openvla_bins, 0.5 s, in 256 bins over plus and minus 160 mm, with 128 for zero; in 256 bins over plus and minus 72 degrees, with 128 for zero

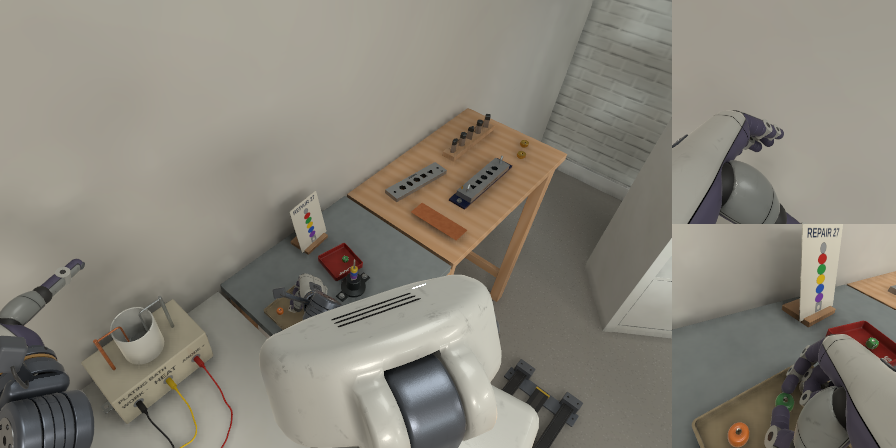R -112 197 1299, -45 46 76, 17 -79 58, 6, tips 18 32 106, 18 61 109, 7 44 65, -10 41 59, -22 41 53. L -387 47 613, 3 -70 71, 99 13 9, 96, tips 15 12 123, 21 -106 124, 4 -106 125, -13 -107 122, -28 -104 102. Base. Camera 1098, 0 -69 -73

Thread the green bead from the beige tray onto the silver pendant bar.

177 81 99 128 128 128 0 128 128 128 128 128 128 128 129 128 128 129 126 128 128 128 128 128 128 128 128 128 255 128 128 128 128 128 128 128 128 128 128 128 128 128 128 128 128 128 128
